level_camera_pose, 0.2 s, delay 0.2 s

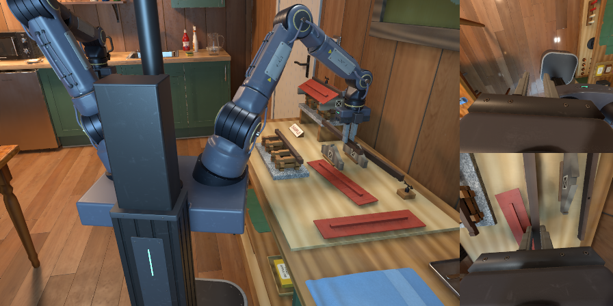R 433 463 1043, 0 100 0, 99 0 16, 15. L -481 327 1142, 0 100 0, 99 0 -10, 29. Base. Camera 610, -1 44 90, 100 1 0
R608616511500600500599500516015 L380582535500600500599500490029 B500500500

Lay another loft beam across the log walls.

R582617513500600500599500516000
